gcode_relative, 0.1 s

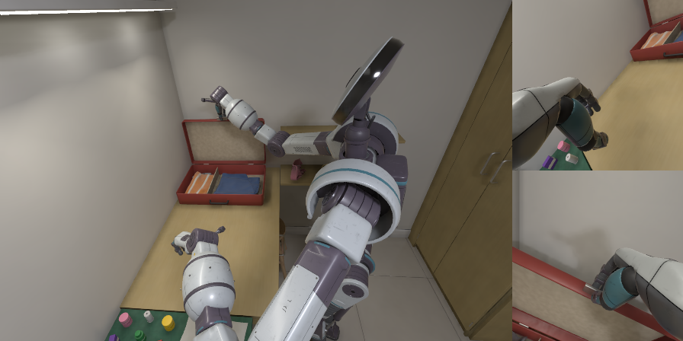R 892 -534 470, 18 -15 -97, 33 -92 20, 4, tips 21 47 153, 30 71 154, 6 71 154. L 579 294 208, 17 -3 -99, -97 15 -17, 52, tips 22 -22 153, 30 -94 154, 6 -94 154. Base. Camera 4 735 1056, 38 -74 -56, -90 -42 -6

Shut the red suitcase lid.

T1 G91 G1 X-0.8 Y1.8 Z0.5 A-0.2 B-0.1 C0.0 S0.0
T2 G91 G1 X0.0 Y0.0 Z0.0 A0.0 B0.0 C0.0 S52.0
